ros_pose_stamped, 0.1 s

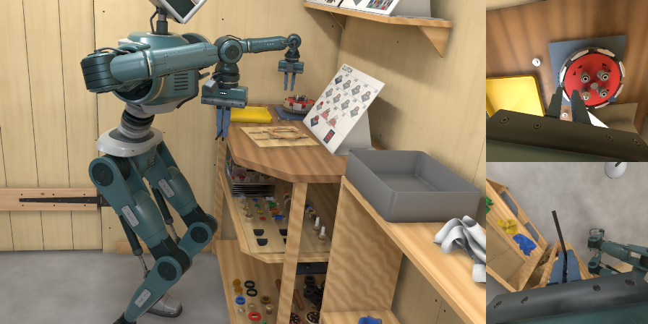R 382 -356 1027, 0 0 -100, -99 -13 0, 4. L 352 634 963, 0 0 -100, 100 9 0, 18. Base. Camera 758 -1472 1388, -25 90 -35, 95 30 7
right_pose: {position: {x: 0.3817, y: -0.3561, z: 1.0267}, orientation: {x: 0.752, y: -0.659, z: 0.001, w: 0.002}}
right_gripper: {position: 0.0040}
left_pose: {position: {x: 0.3515, y: 0.6336, z: 0.9632}, orientation: {x: 0.673, y: 0.739, z: -0.002, w: 0.001}}
left_gripper: {position: 0.0176}
base: {forward: 0.0000, left: 0.0000, turn_left: 0.000}

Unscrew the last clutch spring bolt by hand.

right_pose: {position: {x: 0.3816, y: -0.3561, z: 1.0268}, orientation: {x: 0.752, y: -0.659, z: 0.001, w: 0.002}}
right_gripper: {position: 0.0005}
left_pose: {position: {x: 0.3691, y: 0.6313, z: 0.9643}, orientation: {x: 0.818, y: 0.576, z: -0.002, w: 0.000}}
base: {forward: -0.0001, left: 0.0000, turn_left: 0.000}
